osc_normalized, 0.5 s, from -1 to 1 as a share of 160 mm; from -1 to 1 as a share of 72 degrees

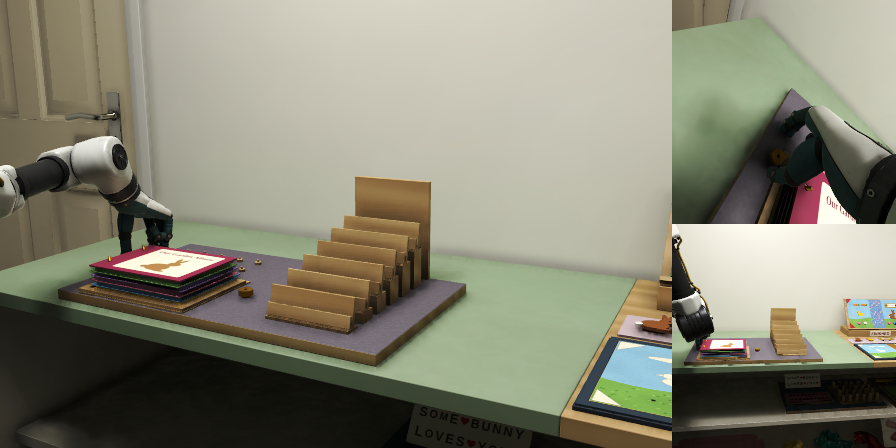R 421 -352 36, 0 0 -100, 98 -22 0, 58, tips 15 10 125, 24 83 126, 6 83 125, -10 40 66, -21 39 59. Base. Camera -793 -989 400, 95 21 -23, 21 -98 -1

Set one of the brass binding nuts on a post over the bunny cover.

[-0.001, 0.001, -0.015, 0.000, 0.000, 0.000, -0.09, -0.001, 0.034, 0.000, 0.000, -0.033, 0.000, 0.000, -0.033, -0.001, 0.000, 0.000, 0.000, 0.000, 0.000, 0.000, 0.000, 0.000, 0.000]
